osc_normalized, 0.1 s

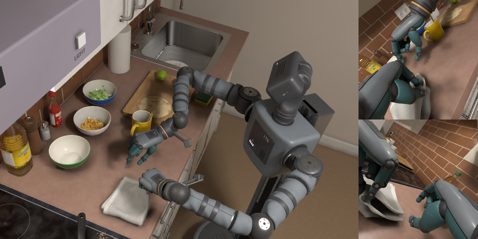R 545 -135 97, 49 7 -87, 86 12 50, 21, tips 15 22 124, 15 72 126, 6 43 74, -10 40 66, -21 40 60. L 521 -26 70, 5 -26 -97, -20 94 -26, 0, tips 15 -39 125, 16 -54 126, 6 -45 63, -10 -43 56, -22 -42 51. Camera 868 664 1116, -38 -63 -68, -90 41 12

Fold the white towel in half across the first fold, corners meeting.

[0.006, 0.023, -0.041, 0.006, -0.030, 0.021, 0.51, 0.000, 0.000, 0.000, 0.000, 0.000, 0.000, 0.000, 0.000, 0.000, 0.000, 0.000, 0.000, 0.000, 0.000, 0.000, 0.000, 0.000, 0.000, 0.000, 0.000, 0.000, 1.00, 0.000, 0.000, 0.000, 0.000, 0.000, 0.000, 0.000, 0.000, 0.000, 0.000, 0.000, 0.000, 0.000, 0.000, 0.000]
